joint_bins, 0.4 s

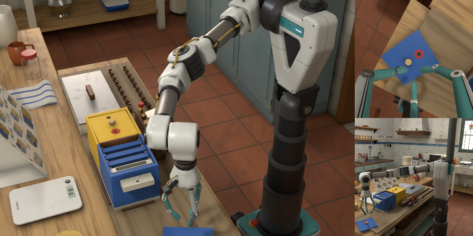R joints 76 -12 -79 43 -109 90 -30, 565 214 119, -1 -1 -100, -11 -99 1, 33, tips 0 -23 200, 20 11 199, -20 12 199. Torso joints 424. Base. Camera 1084 1137 1212, -39 -72 -57, -87 48 -2

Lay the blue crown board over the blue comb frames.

118 116 123 104 123 112 117 49 128 128 128 128 128 128 128 128 128 128 128 128 128
